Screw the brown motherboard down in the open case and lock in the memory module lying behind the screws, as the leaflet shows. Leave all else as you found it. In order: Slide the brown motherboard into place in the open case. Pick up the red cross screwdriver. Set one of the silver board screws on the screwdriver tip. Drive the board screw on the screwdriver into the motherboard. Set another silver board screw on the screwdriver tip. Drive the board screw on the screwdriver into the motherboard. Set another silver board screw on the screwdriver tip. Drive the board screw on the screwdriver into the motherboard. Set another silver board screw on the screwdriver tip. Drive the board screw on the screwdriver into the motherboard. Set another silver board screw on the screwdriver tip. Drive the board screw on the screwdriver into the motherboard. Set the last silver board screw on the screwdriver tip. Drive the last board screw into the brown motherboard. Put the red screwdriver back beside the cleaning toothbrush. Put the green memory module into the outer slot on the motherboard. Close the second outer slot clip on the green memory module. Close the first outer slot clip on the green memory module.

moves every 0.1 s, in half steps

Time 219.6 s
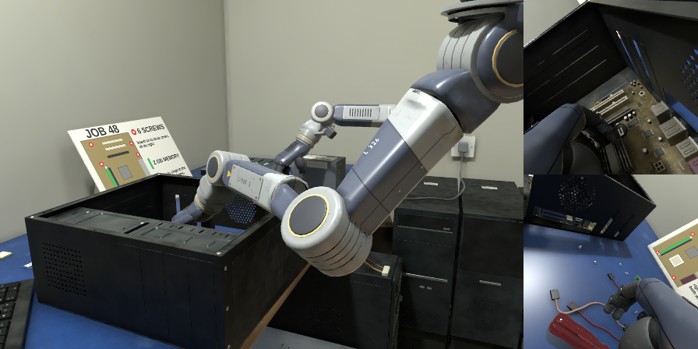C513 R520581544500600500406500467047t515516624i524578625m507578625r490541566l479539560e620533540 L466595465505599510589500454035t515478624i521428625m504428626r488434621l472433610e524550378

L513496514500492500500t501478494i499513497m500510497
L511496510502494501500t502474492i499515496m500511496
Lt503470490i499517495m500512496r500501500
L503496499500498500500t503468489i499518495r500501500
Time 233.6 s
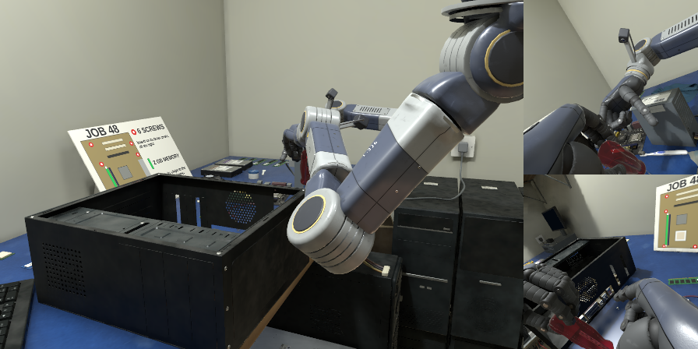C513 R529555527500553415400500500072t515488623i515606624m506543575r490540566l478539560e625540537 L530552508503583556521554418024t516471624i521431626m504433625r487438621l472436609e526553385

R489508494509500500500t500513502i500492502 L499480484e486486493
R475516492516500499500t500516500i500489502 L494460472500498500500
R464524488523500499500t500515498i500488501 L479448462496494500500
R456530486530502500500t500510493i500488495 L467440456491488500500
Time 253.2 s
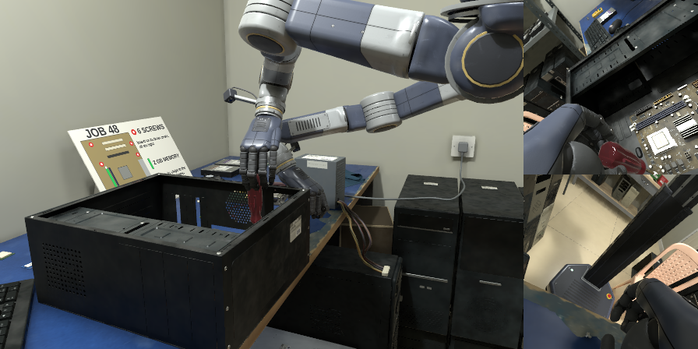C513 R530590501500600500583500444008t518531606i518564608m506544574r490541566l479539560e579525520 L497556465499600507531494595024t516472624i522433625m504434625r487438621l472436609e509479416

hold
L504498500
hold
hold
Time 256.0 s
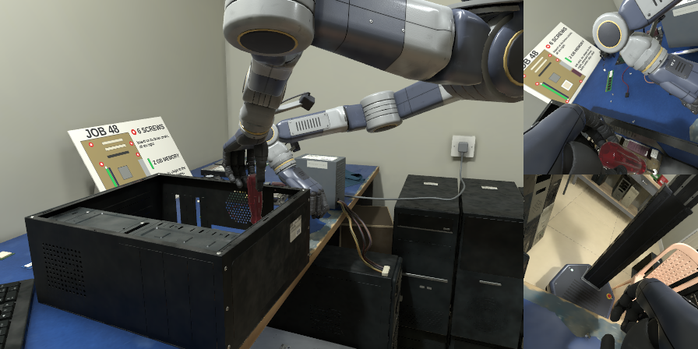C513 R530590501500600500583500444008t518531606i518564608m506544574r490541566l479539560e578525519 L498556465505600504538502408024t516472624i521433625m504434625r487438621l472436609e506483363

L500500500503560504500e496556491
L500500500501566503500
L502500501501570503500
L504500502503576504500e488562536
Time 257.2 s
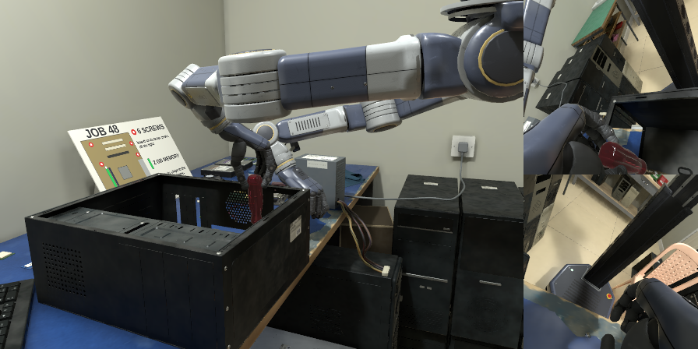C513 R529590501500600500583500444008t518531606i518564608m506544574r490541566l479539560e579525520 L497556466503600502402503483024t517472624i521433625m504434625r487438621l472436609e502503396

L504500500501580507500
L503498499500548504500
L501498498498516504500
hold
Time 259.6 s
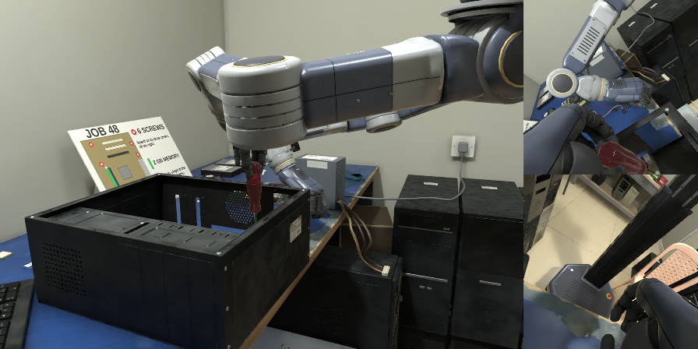C513 R529590501500600500583500444008t518531606i518564608m506544574r490541566l479539560e579525520 L497549465505600502472503404024t516472624i522432625m505434625r487438621l472436609e505507366

L504498500500416496500
L504496500500424496500
L504498500499428497500
L505498498499430497500e497480505
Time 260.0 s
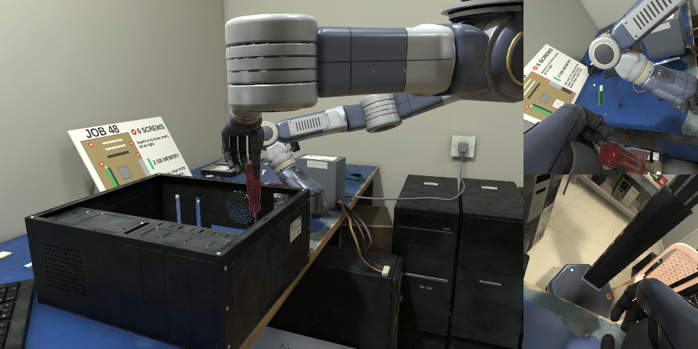C513 R529590501500600500583500444008t518531606i518564608m506544574r490541566l479539560e578525519 L497549465505600504532502405024t516472624i522432625m505434625r487438621l472436609e507496359

L507498499499430497500e492510520
L504498500498426495500
L502498501498418495500
L504498502497410496500
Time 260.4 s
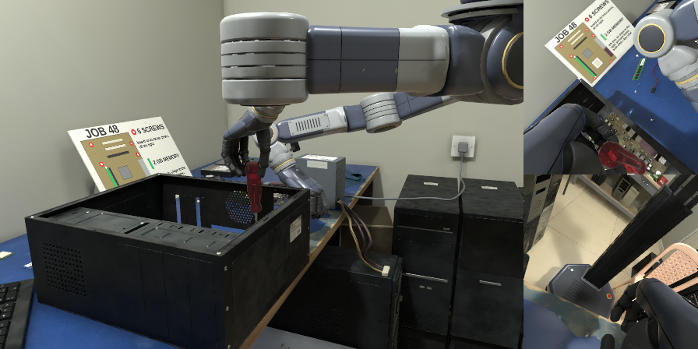C513 R529590501500600500583500444008t518531606i518564608m506544574r490541566l479539560e578525520 L497549464506600507578500437024t516472624i522432625m505434625r487438621l472436609e504496366

L505498503497402496500e480486603
L504498502496394495500
L504498500496390495500e494498621
L507500499496390495500e505466615
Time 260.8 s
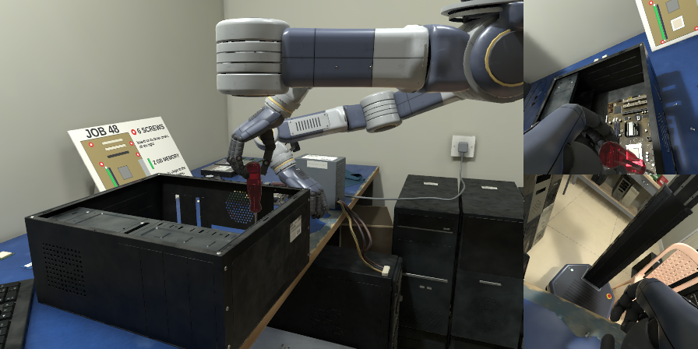C513 R529590501500600500583500444008t518531606i518564608m506544574r490541566l479539560e578525519 L497549465503600509599496511024t516472624i522432625m505434625r487438621l472436609e501495388

L507502499495390493500e516436608
L504502500495390493500e526430597
L504506502497390494500e533438589
L504512502497396494500e535456577
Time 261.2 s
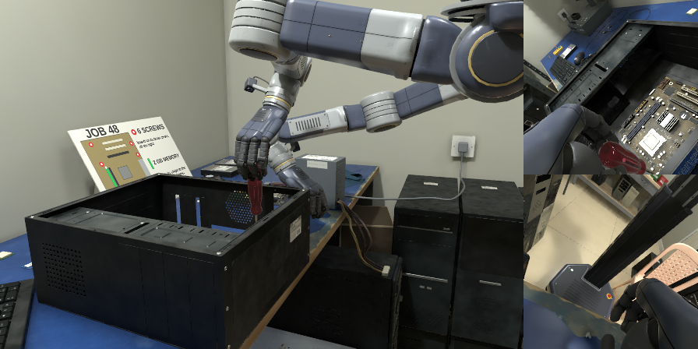C513 R530590501500600500583500444008t518531606i518564608m506544574r490541566l479539560e578525520 L498551465500600507558494581024t516472624i522432625m505434625r487438621l472436609e506481409

L504514502497434496500e523480550
L502516501500476500500e511492522
L504512497
hold
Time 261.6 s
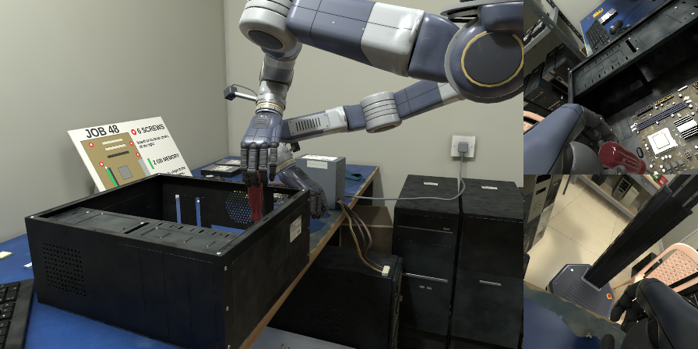C513 R529590502500600500583500444008t518531606i518564608m506544574r490541566l479539560e579525520 L498554465499600507531494595024t516472624i522432625m505434625r487438621l472436609e509478416

hold
hold
L500500500
hold
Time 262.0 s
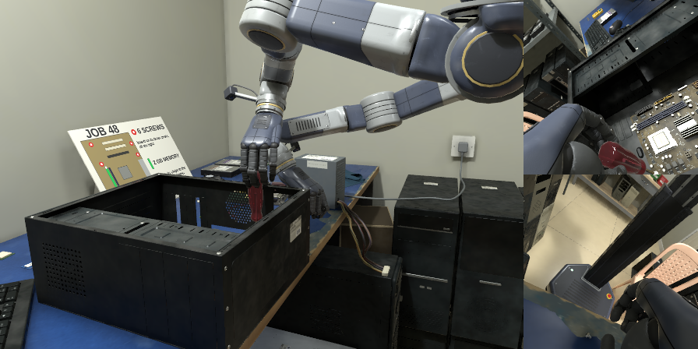C513 R530590502500600500583500444008t518531606i518564608m506544574r490541566l479539560e579525520 L498554466500600507531494595024t516472624i522432625m505434625r487438621l472436609e509478416

L500502500
L503504499
L503504499
L503502499
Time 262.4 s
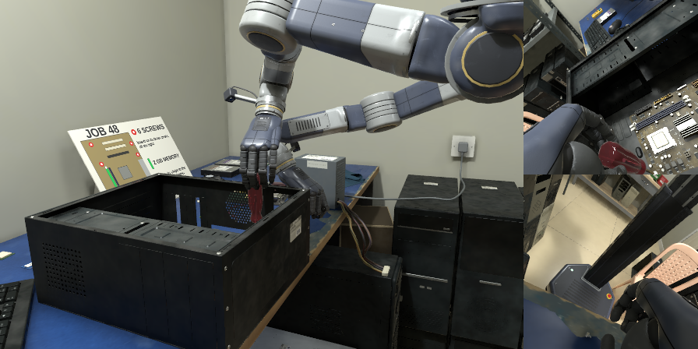C513 R530590501500600500583500444008t518531606i518564608m506544574r490541566l479539560e579525520 L497555466500600506531494595024t516472624i522432625m505434625r487438621l472436609e509479416

hold
L500500500
L501500498
hold
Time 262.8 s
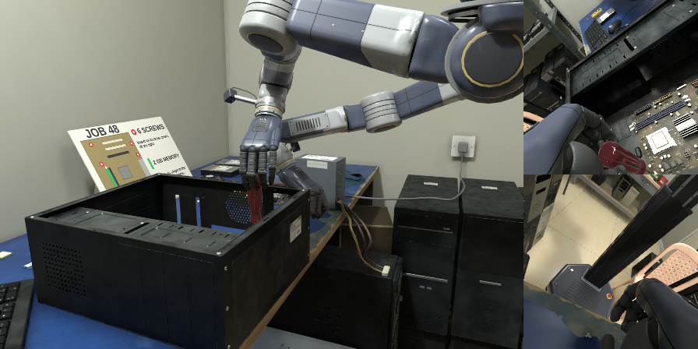C513 R530590501500600500583500444008t518531606i518564608m506544574r490541566l479539560e579525520 L497556466500600506531494595024t516472624i522432625m505434625r487438621l472436609e509479416

L504498497
L504498497
L504498497
L505498498
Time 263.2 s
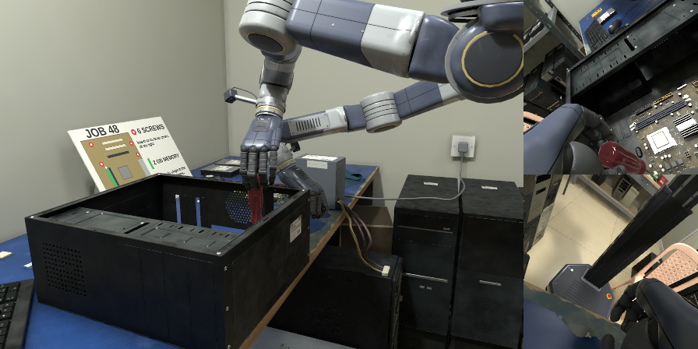C513 R530590501500600500583500444008t518531606i518564608m506544574r490541566l479539560e579525520 L498556465500600507531494595024t516472624i522432625m505434625r487438621l472436609e509479416

L504498500
L502498501
hold
L500498500
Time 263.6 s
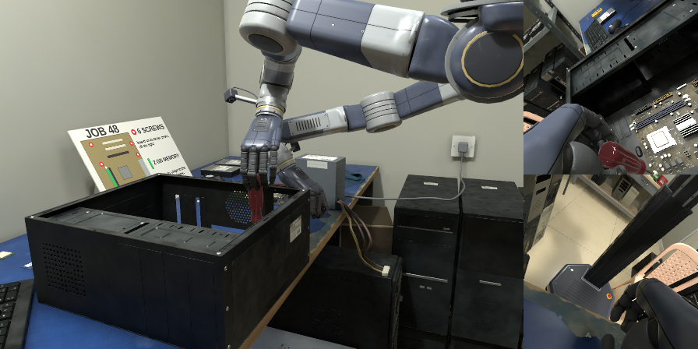C513 R530590501500600500583500444008t518531606i518564608m506544574r490541566l479539560e579525520 L498556466500600507531494595024t516472624i522432625m505434625r487438621l472436609e509479416

L501500498
hold
hold
L503500499
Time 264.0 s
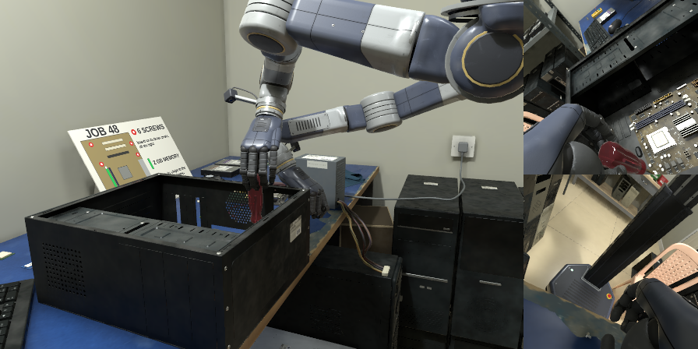C513 R530590501500600500583500444008t518531606i518564608m506544574r490541566l479539560e579525520 L498556466500600507531494595024t516472624i522432625m505434625r487438621l472436609e509479416

hold
hold
L501496498
L502494496
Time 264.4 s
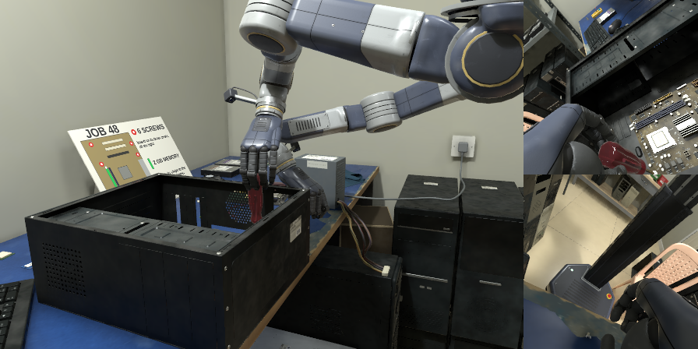C513 R530590501500600500583500444008t518531606i518564608m506544574r490541566l479539560e579525520 L498556466500600507531494595024t516472624i522432625m505434625r487438621l472436609e509479416

L502494496t504470488i498523491
L505496496
hold
hold
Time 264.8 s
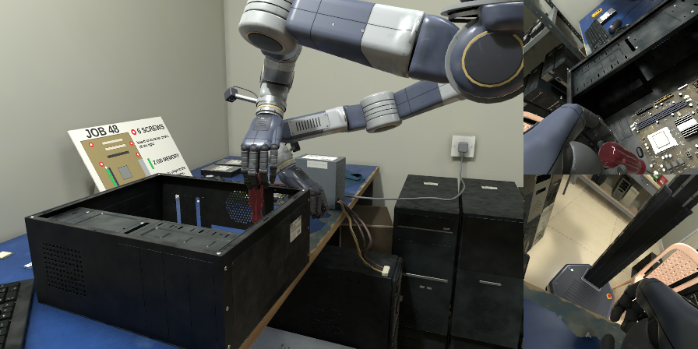C513 R530590501500600500583500444008t518531606i518564608m506544574r490541566l479539560e579525520 L498555465500600507531494595024t517472624i519432625m504434624r487438621l472436609e509479415

Lt503469487i500523492m501508497
hold
hold
L501498498
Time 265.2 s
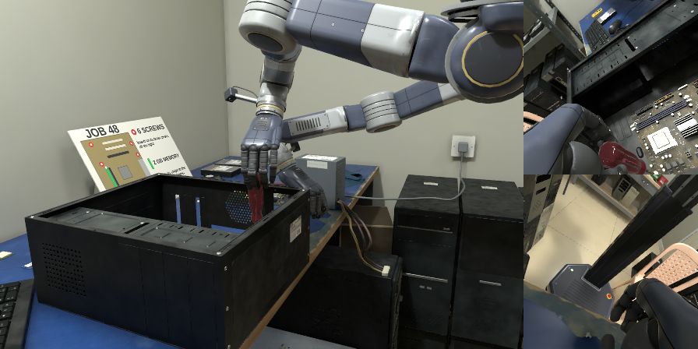C513 R530590501500600500583500444008t518531606i518564608m506544574r490541566l479539560e579525520 L498555465500600507531494595024t518472624i519432625m504434624r487438621l472436609e509479415

L499500497t501469488
hold
L503502499
L503502499
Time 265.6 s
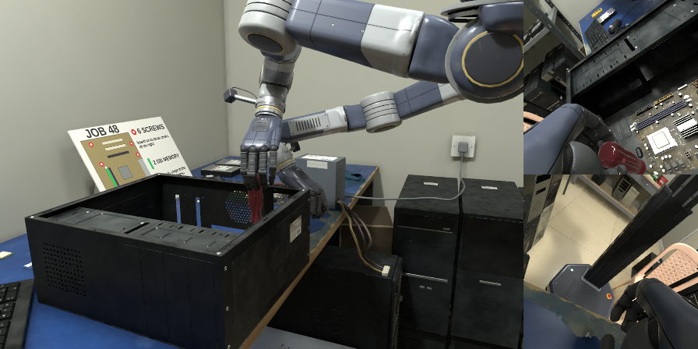C513 R530590501500600500583500444008t518531606i518564608m506544574r490541566l479539560e579525520 L498556465500600507531494595024t517472624i519432625m504434625r487438621l472436609e509479415

L503502499t501470488
hold
hold
Lt501471489i501522492
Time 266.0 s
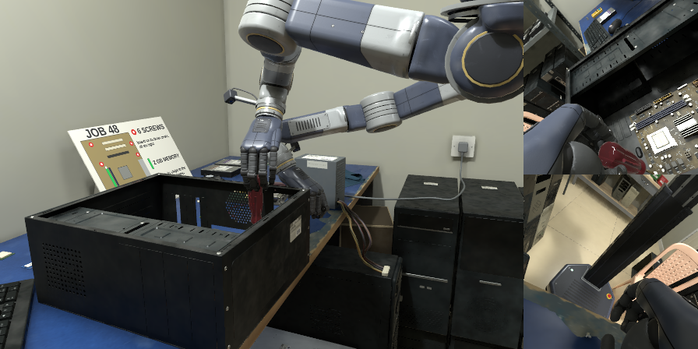C513 R530590501500600500583500444008t518531606i518564608m506544574r490541566l479539560e579525520 L498556465500600507531494595024t517472624i519432625m504434625r487438621l472436609e509479416

hold
L503498499500506500500
L503500499501536503500
L502500496503568504500e499472477
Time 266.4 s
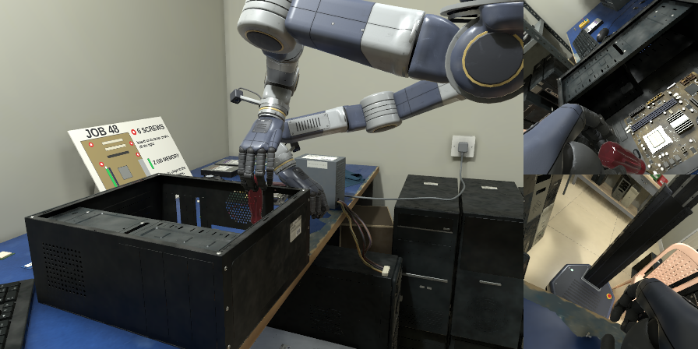C513 R529590502500600500583500444008t518531606i518564608m506544574r490541566l479539560e579525520 L498556466500600507549494587024t515472624i522433625m505434625r487438621l472436609e509478414

L504500497503582504500
L504500497502586505500
L504500497502586505500e495474450
L502500496503584504500e489488438
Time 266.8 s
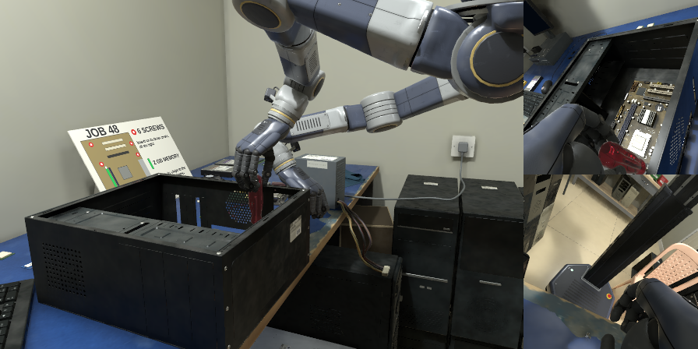C513 R530590501500600500583500444008t518531606i518564608m506544574r490541566l479539560e579525520 L498556465502600508592495539024t515472624i522433625m505434625r487438621l472436609e508471405

L501500498503584504500
L503500499503584504500e489508422
L502500496502584505500e488526410
L501500498503584504500e488542401
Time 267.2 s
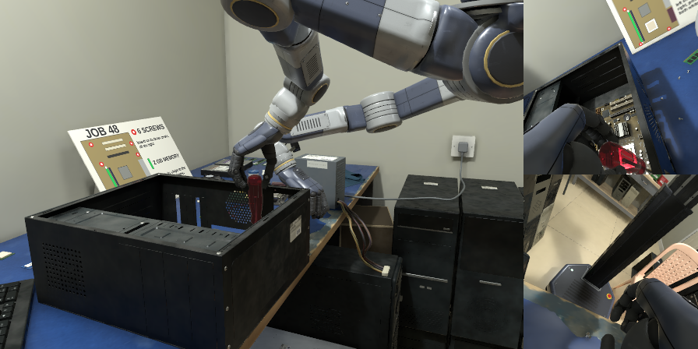C513 R530590501500600500583500444008t518531606i518564608m506544574r490541566l479539560e578525520 L498556465504600507597498474024t515472624i522433625m505434625r487438621l472436609e505473387

L501500498503584504500e496542403
L501500498503584504500e502548409
L500500500503576504500
L500500500502568501500
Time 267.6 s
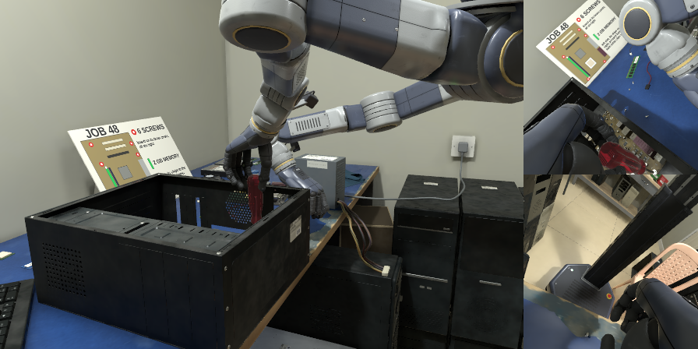C513 R529590501500600500583500444008t518531606i518564608m506544574r490541566l479539560e578525520 L498556465505600506564501423024t515472624i522433625m505434625r487438621l472436609e505481368

L500500500502564501500
L497500501503558504500t504471489
L498500499503556504500
L500500500501558503500e495550493
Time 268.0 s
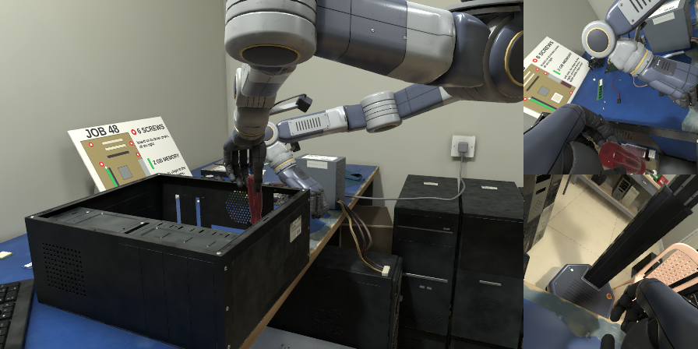C513 R530590501500600500583500444008t518531606i518564608m506544574r490541566l479539560e578525520 L497557465506600505524503403024t516472624i522433625m505434625r487438621l472436609e507485362

L502500501501564503500
L504498502503570504500
L504500502503576504500e490572528
L504500502502582505500
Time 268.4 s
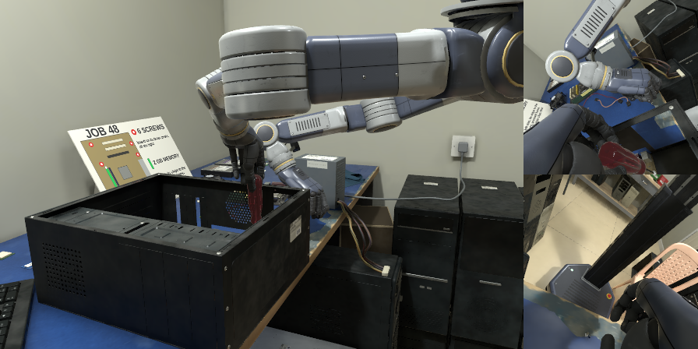C513 R529590501500600500583500444008t518531606i518564608m506544574r490541566l479539560e578525520 L497557465506600503470505405024t516472624i522433625m505434625r487438621l472436609e505500364

L504498502502586505500e484530570
L503498504502586505500
L503500504502586505500e488504588
L504500502502586505500
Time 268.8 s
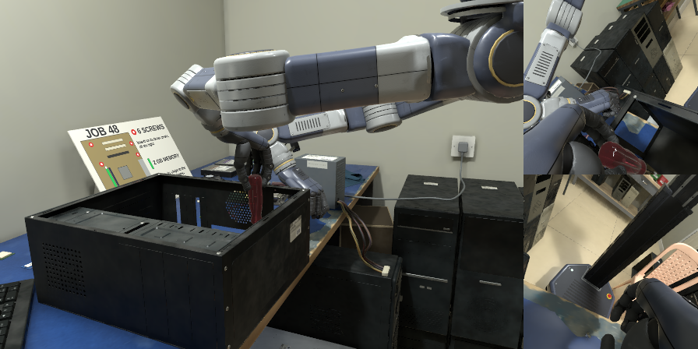C513 R529590501500600500583500444008t518531606i518564608m506544574r490541566l479539560e578525520 L497557465504600502418505443024t516472624i522433625m505434625r487438621l472436609e502505380

L504498500501586507500e498488596
L504500500501586507500t504470488i498522492
L504500500501586507500
L504498500500582504500e516478587
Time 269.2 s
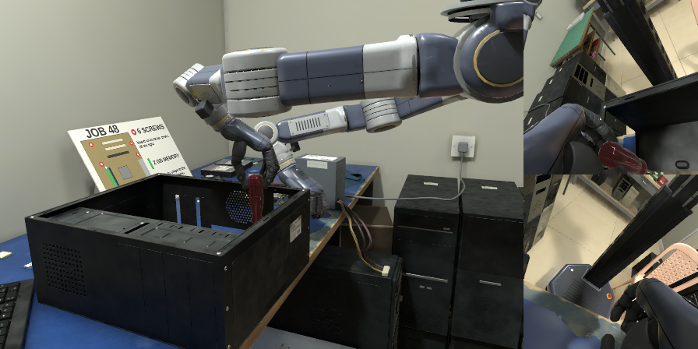C513 R529590501500600500583500444008t518531606i518564608m506544574r490541566l479539560e579525520 L498557466502600503400502497024t516472624i521433625m505434625r487438621l472436609e502503399

L503498499498552504500
L500498500498520504500t504469488
L501498498
hold
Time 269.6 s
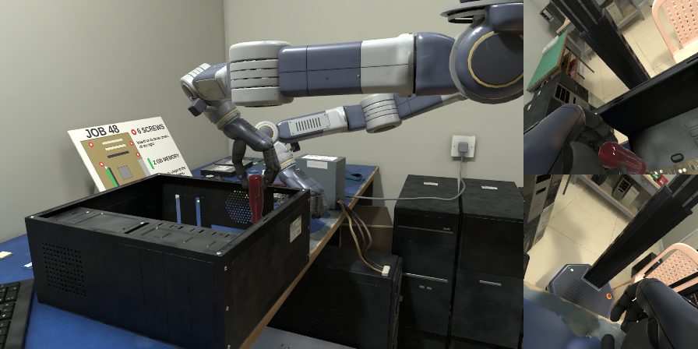C513 R529590501500600500583500444008t518531606i518564608m506544574r490541566l479539560e579525520 L498556466501600502402501522024t517472624i520432625m505434625r487438621l472436609e504500407

hold
hold
Lt502469488e503510504
Le503522506
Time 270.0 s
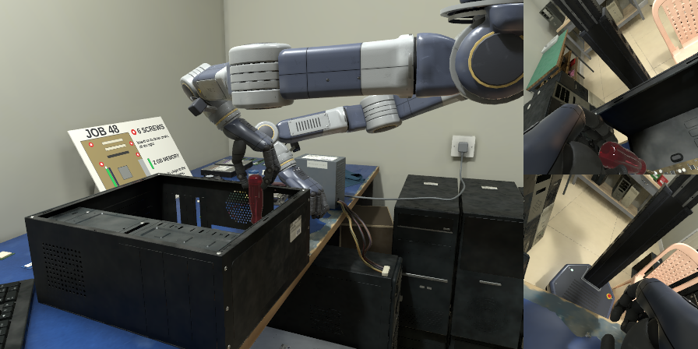C513 R530590501500600500583500444008t518531606i518564608m506544574r490541566l479539560e579525520 L498556466501600501402500521024t517472624i520432625m505434624r487438621l472436609e504501406

hold
L504496497e504512502
L502488496e502502501
L501480498501474498500e495498484
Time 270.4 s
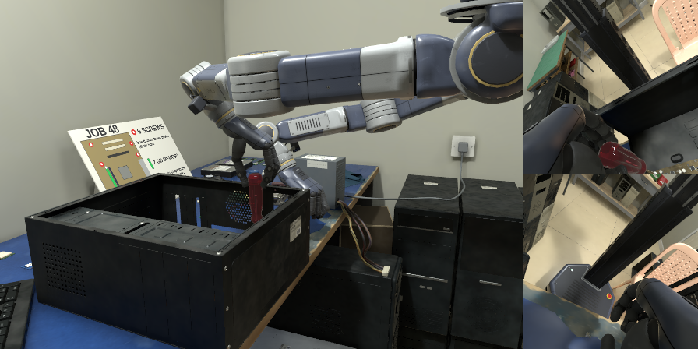C513 R530590501500600500583500444008t518531606i518564608m506544574r490541566l479539560e579525520 L497555466501600501402501519024t517472624i520432625m505434625r487438621l472436609e504503406

L501474498499430497500e488504442
L500474496497402496500e487510408
L501476494498392495500t501470488
L501480494499390493500
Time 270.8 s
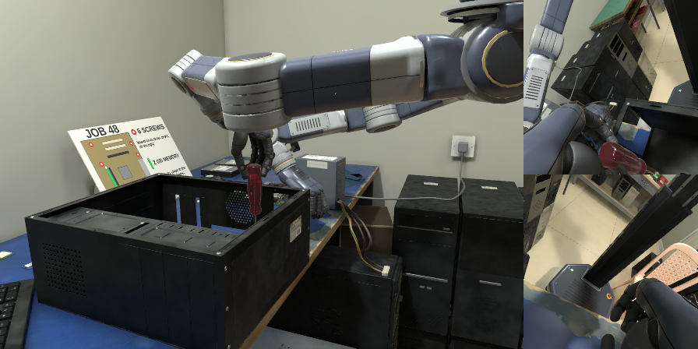C513 R529590501500600500583500444008t518531606i518564608m506544574r490541566l479539560e579525520 L497550465503600501415503448024t516472624i520432625m505434625r487438621l472436609e502505388

L502488496499390493500
L503496499498392495500e517506403
L503498499498396495500
L503498499500404496500e515470436
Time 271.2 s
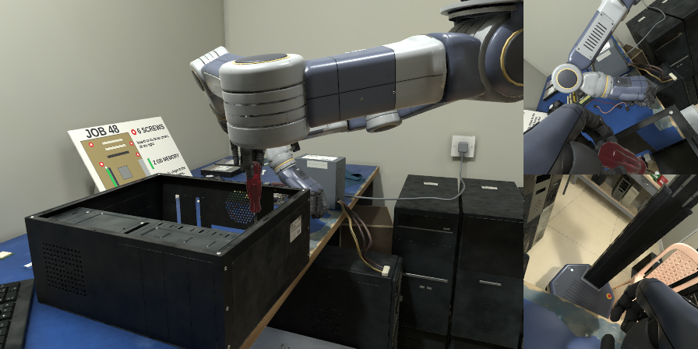C513 R529590501500600500583500444008t518531606i518564608m506544574r490541566l479539560e579525520 L497549465506600502479503402024t516472624i520432625m505434625r487438621l472436609e505507366

L504498500499416497500
L504498500499424497500
L504498500499428497500
L504498500499430497500e498462504
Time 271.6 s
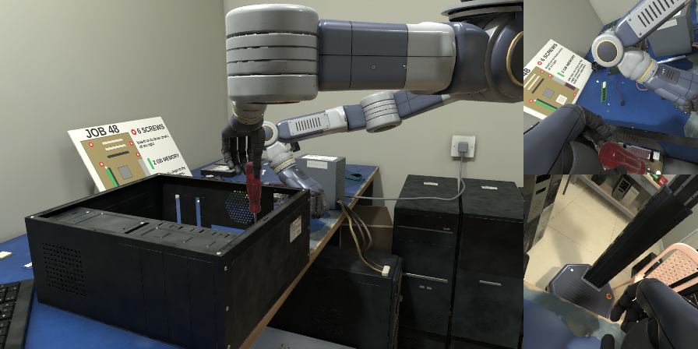C513 R529590501500600500583500444008t518531606i518564608m506544574r490541566l479539560e578525520 L497549464505600504536502407024t516472624i520432625m505434625r487438621l472436609e507496359

L504498500499430497500
L504500500498426495500
L504498500498418495500
L504498502497410496500e480486577
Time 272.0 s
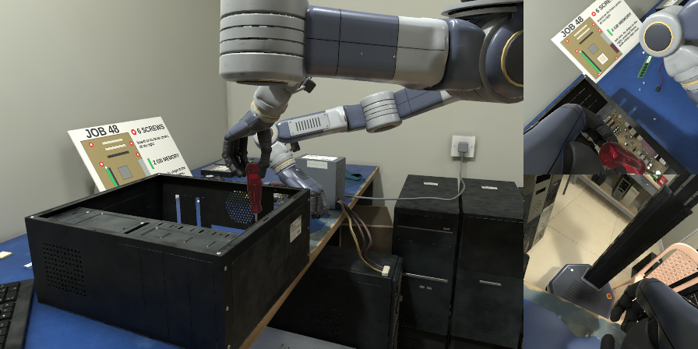C513 R529590501500600500583500444008t518531606i518564608m506544574r490541566l479539560e578525520 L497549464506600507582499443024t516472624i520432625m505434625r487438621l472436609e505491366

L504498502497402496500e481484594
L504498502497394496500
L504498502496392495500e492504615
L506498501497390494500e502498614
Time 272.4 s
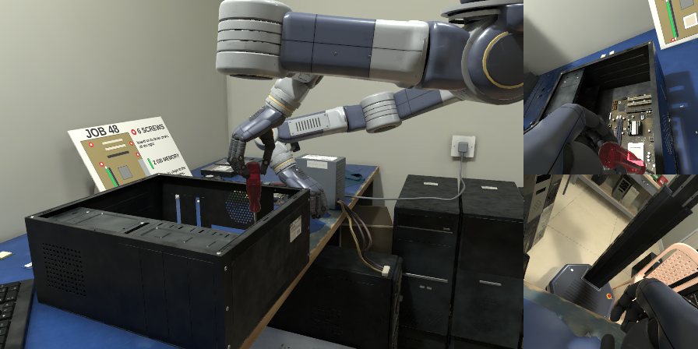C513 R529590501500600500583500444008t518531606i518564608m506544574r490541566l479539560e578525520 L497549465502600509598496519024t516472624i520432625m505434625r487438621l472436609e501490388

L507502499495390493500e513470608
L505504498495390493500e526442602
L504508500497390494500e533442592
L504512502497394494500e536456582
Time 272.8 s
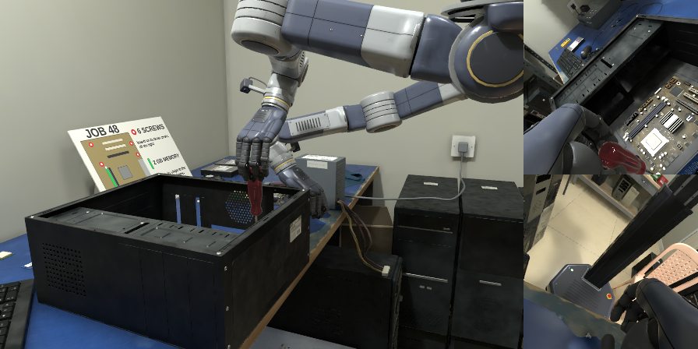C513 R530590501500600500583500444008t518531606i518564608m506544574r490541566l479539560e579525520 L498551465500600507551494586024t516472624i520432625m505434625r487438621l472436609e506480409

L503514504497428496500e526478554
L504514502e513494527
L504512497500496500500e504500509
L502506496
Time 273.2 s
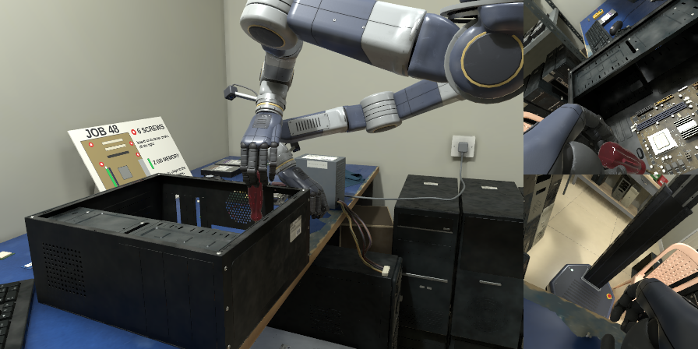C513 R530590502500600500583500444008t518531606i518564608m506544574r490541566l479539560e579525520 L498554465499600506531494595024t516472624i520432625m505434625r487438621l472436609e510477416

L501504498
hold
hold
L503498499
hold
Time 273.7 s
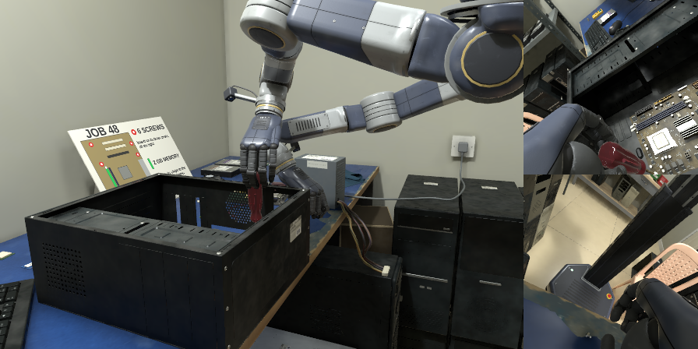C513 R530590502500600500583500444008t518531606i518564608m506544574r490541566l479539560e579525520 L497555465499600506531494595024t516472624i520432625m505434625r487438621l472436609e510477416

L504500497
hold
L503502499
L503504499
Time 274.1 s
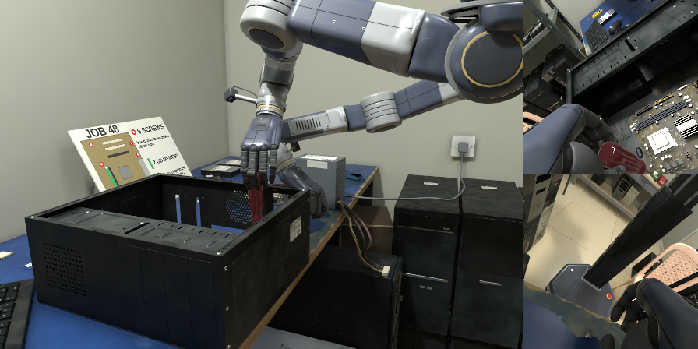C513 R530590501500600500583500444008t518531606i518564608m506544574r490541566l479539560e579525520 L498556465499600506531494595024t516472624i520432625m505434625r487438621l472436609e510477416

L503504499
L503502499
hold
hold
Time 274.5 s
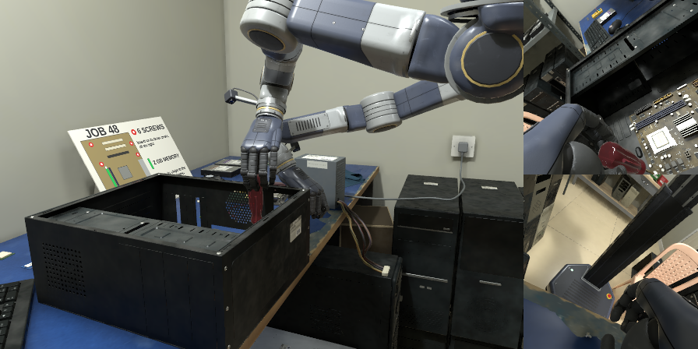C513 R530590501500600500583500444008t518531606i518564608m506544574r490541566l479539560e579525520 L498556466499600506531494595024t516472624i520432625m505434625r487438621l472436609e510478416

L502500496502536501500
L502500496501572503500e498474474
L504498497502584505500
L504498497502586505500t501469488i500522492m500508497e495470457
